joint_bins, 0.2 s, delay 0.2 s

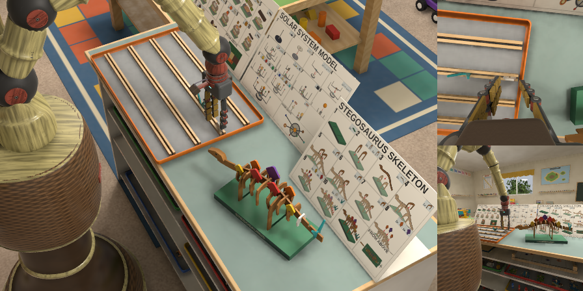R joints -18 26 38 86 0 30 -14, 570 175 66, 0 0 -100, 52 -85 0, 46. Torso joints 249. Camera 462 -1217 1466, 5 67 -74, 100 -9 -1

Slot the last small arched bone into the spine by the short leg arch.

128 130 129 127 128 126 128 89 128
